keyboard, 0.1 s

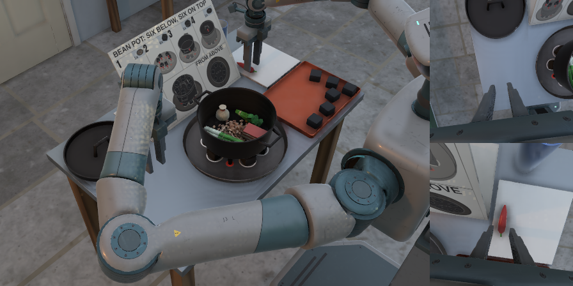R 130 995 1280, 0 100 0, 66 0 75, 40. L -147 856 715, 0 100 1, 67 0 74, 29. Base. Camera 1040, 0 74 67, 100 0 0

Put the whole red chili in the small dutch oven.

R> f2
